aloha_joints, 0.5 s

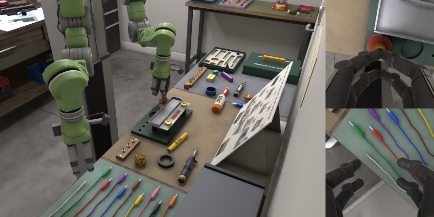R joints 50 -24 68 70 118 151 109, 319 -480 993, 0 0 -100, 75 -66 0, 56, tips 18 -36 147, 18 36 147, -18 36 147, -18 -36 146. L joints -38 -36 52 95 122 149 -101, 283 21 941, -7 -2 -100, 19 -98 0, 0, tips 18 7 147, 18 -5 146, -18 -6 147, -18 7 146. Torso joints 818. Base. Camera 792 -871 1551, -40 73 -56, 87 49 1
[-0.661, -0.635, 0.907, 1.664, 2.132, 2.608, -1.764, 0.00, 0.018, 0.007, 0.147, 0.018, -0.005, 0.146, -0.018, -0.006, 0.147, -0.018, 0.007, 0.146, 0.869, -0.417, 1.190, 1.214, 2.054, 2.632, 1.908, 0.44, 0.018, -0.036, 0.147, 0.018, 0.036, 0.147, -0.018, 0.036, 0.147, -0.018, -0.036, 0.146, 0.818, 0.000, 0.000, 0.000]

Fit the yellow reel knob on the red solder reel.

[-0.656, -0.598, 0.827, 1.672, 2.191, 2.537, -1.713, 0.00, 0.018, -0.021, 0.128, 0.018, 0.033, 0.119, -0.018, 0.032, 0.118, -0.018, -0.031, 0.119, 0.866, -0.414, 1.192, 1.210, 2.051, 2.634, 1.909, 0.44, 0.018, -0.035, 0.147, 0.018, 0.035, 0.147, -0.018, 0.036, 0.146, -0.018, -0.036, 0.147, 0.817, 0.000, 0.000, 0.000]
